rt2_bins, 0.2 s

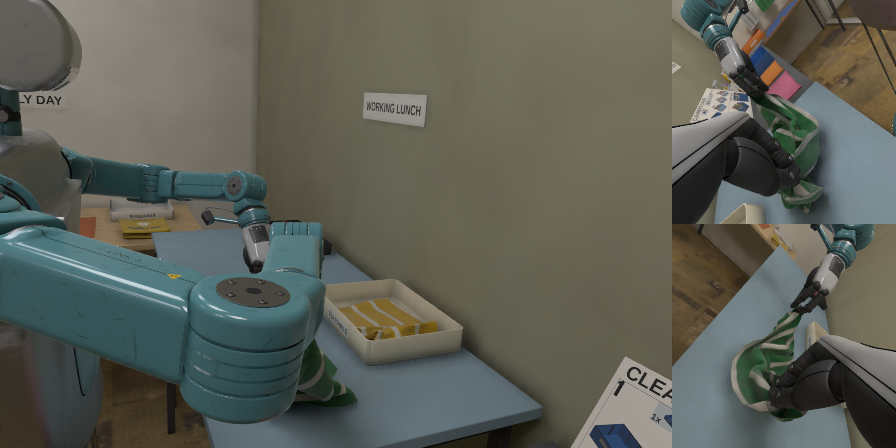R 433 -91 159, 9 -3 -100, 27 96 0, 0, tips 13 43 125, 21 48 125, 4 54 125. L 442 145 155, 9 1 -100, -8 100 0, 0, tips 15 -39 125, 21 -45 124, 3 -49 125. Base. Camera 195 -810 551, 37 90 -24, 93 -37 5

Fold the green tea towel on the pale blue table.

0 129 129 149 127 122 131 255 128 128 128 128 128 128 128 128 128 128 139 148 128 122 131 254 128 128 128 128 128 128 128 128 128 128 128 128
